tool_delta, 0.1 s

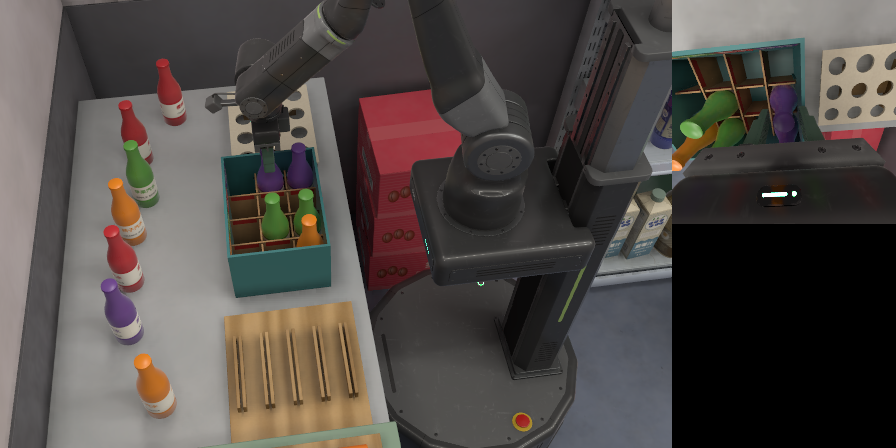R -135 1090 995, 0 100 0, -14 0 99, 42. Base. Camera 1238, 0 79 61, 100 0 0

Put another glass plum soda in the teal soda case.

R499500500500500500504 B500500500
